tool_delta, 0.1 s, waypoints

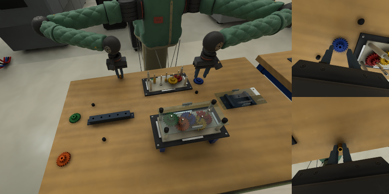R -190 563 613, 0 100 0, -99 0 -15, 14. L 288 539 562, 0 100 0, -100 0 -9, 41. Camera 587, -4 79 61, 100 5 0

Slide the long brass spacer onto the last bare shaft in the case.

R500500500500500500487 L500500500
